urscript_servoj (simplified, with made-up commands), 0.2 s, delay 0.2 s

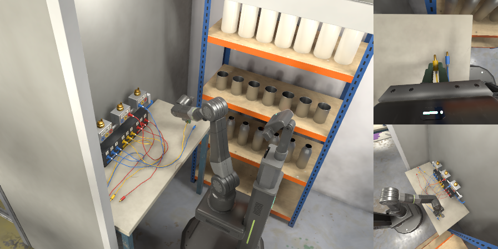R joints 24 26 90 -23 55 72, 464 -323 862, 4 -37 -93, -99 -11 0, 12. Torso joints 265. Base. Camera -249 1150 2256, 33 -68 -66, -88 -47 4
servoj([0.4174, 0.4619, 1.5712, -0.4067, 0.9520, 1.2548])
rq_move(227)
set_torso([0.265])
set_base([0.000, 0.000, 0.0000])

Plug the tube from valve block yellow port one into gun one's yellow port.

servoj([0.4090, 0.4496, 1.5604, -0.3990, 0.9632, 1.2373])
rq_move(254)
